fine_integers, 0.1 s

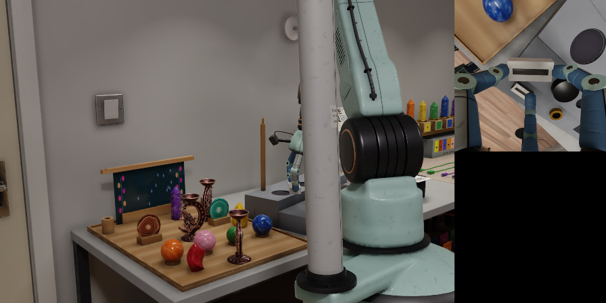R 383 -212 132, 7 9 -99, 38 -92 -6, 55, tips 0 -40 146, 34 22 146, -23 13 144. Base. Camera -537 757 469, 78 -60 -18, -62 -79 -2
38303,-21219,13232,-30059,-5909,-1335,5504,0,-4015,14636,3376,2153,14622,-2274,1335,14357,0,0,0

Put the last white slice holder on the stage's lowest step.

37387,-26168,12832,-30393,-4202,-1401,4022,0,-2992,14427,2509,827,14310,-2302,1345,14334,-7,-25,0
